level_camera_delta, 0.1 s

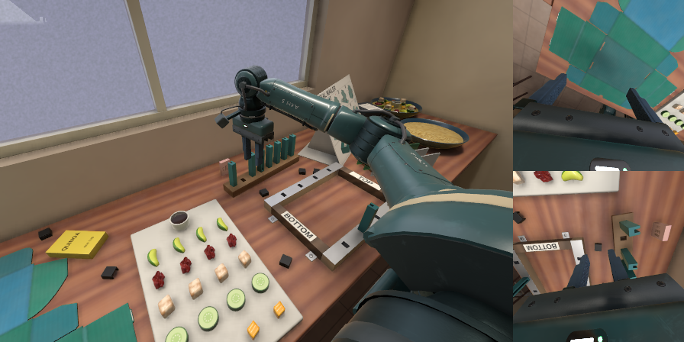R -10 333 516, 1 100 -1, -71 2 71, 35. L -521 272 -88, 0 100 0, 58 0 81, 110. Base. Camera 489, 0 59 81, 100 0 0

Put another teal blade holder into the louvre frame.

R455501524501497501500 L500500500
